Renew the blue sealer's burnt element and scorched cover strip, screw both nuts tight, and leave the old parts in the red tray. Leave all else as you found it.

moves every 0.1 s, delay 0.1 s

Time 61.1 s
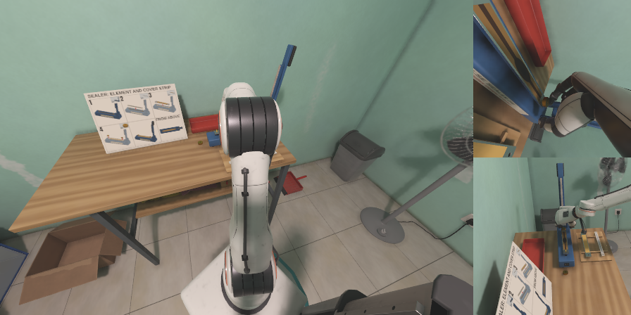C544 R528619447570571509487500599012t531537677i530594678m508548617r487543612l474546601e500540309

R489499500i500498500
R490499498i500496500
R491499497i500493499
R491499495i500490498
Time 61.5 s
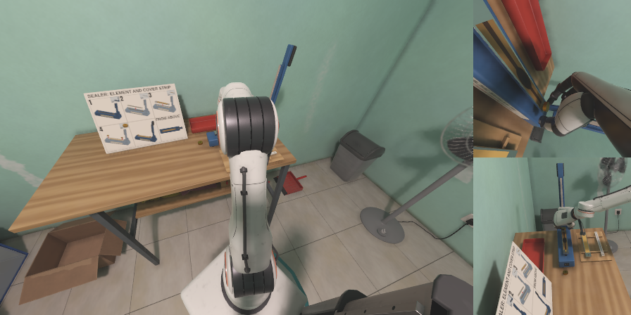C544 R525619447570571509487500599012t531538677i530596679m508548617r487543612l474546601e499541309

R492500493i499488496
R493500491
R495500494i499487496
R494499513i499485496
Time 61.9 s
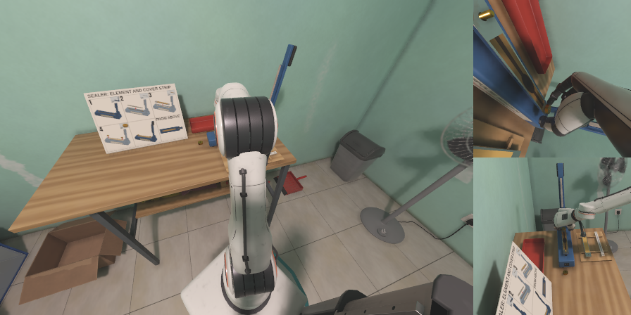C544 R521619445570571509487500599011t531538677i530593678m508548617r487543612l474546601e498540308

R494499530i500486496
R498500523i500498500
R504500503i501509503
R509498494t498507498i500511503
